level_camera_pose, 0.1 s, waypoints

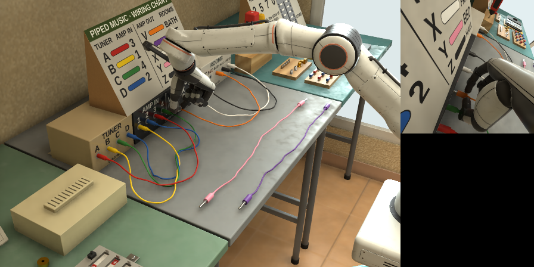R -59 755 1368, -25 97 -1, 58 16 80, 1, tips 25 53 154, 30 87 157, 9 64 89, -14 61 80, -31 59 73. Base. Camera 800, 0 52 85, 100 0 0
R485689592475597499558516580001t500500500i500500500m500500500r500500500l500500500 B500500500

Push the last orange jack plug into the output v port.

R487689591477597501557513581003t499499500i497498500m500499512r500498509l501497509
